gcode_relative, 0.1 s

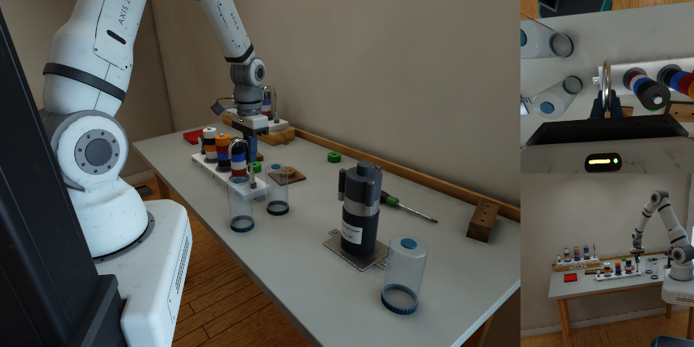R 406 -260 121, -2 4 -100, 87 50 0, 8. Base. Camera -412 -259 465, 90 -3 -44, -6 -100 -6

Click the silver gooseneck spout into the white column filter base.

G91 G1 X-0.4 Y-0.3 Z-4.9 A0.0 B0.0 C0.0 S0.3
